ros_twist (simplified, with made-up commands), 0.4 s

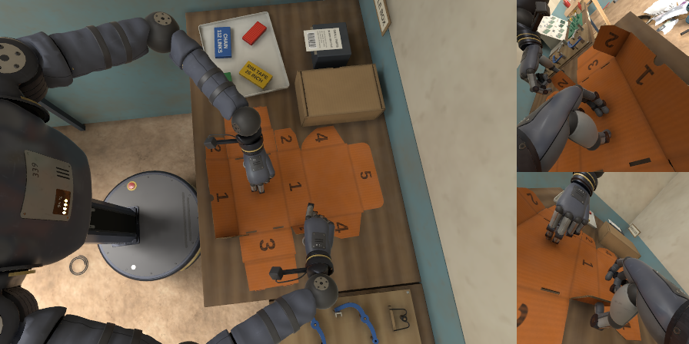R 652 -111 48, 7 30 -95, 20 93 31, 28, tips 16 17 106, 16 77 107, 6 44 74, -10 40 66, -22 39 59. L 518 40 17, 2 1 -100, -17 99 0, 28, tips 9 -24 123, 23 -65 124, 6 -68 125, -9 -40 65, -21 -40 58. Base. Camera 505 -149 902, 3 23 -97, 99 -12 0

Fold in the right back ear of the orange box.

right_twist: {linear: {x: -0.007, y: 0.095, z: -0.007}, angular: {x: -0.39, y: 0.08, z: 0.06}}
right_gripper: {position: 0.027}
right_thumb: {thumb_x: 0.000, thumb_y: 0.000, thumb_z: 0.000}
right_index: {index_x: 0.000, index_y: 0.000, index_z: 0.000}
right_middle: {middle_x: 0.000, middle_y: 0.000, middle_z: 0.000}
right_ring: {ring_x: 0.000, ring_y: 0.000, ring_z: 0.000}
right_little: {little_x: 0.000, little_y: 0.000, little_z: 0.000}
left_twist: {linear: {x: 0.000, y: 0.000, z: 0.000}, angular: {x: 0.00, y: 0.00, z: 0.00}}
left_gripper: {position: 0.029}
left_thumb: {thumb_x: 0.000, thumb_y: 0.000, thumb_z: 0.000}
left_index: {index_x: 0.000, index_y: 0.000, index_z: 0.000}
left_middle: {middle_x: 0.000, middle_y: 0.000, middle_z: 0.000}
left_ring: {ring_x: 0.000, ring_y: 0.000, ring_z: 0.000}
left_little: {little_x: 0.000, little_y: 0.000, little_z: 0.000}
cmd_vel: {linear: {x: 0.000, y: 0.000}, angular: {z: 0.000}}
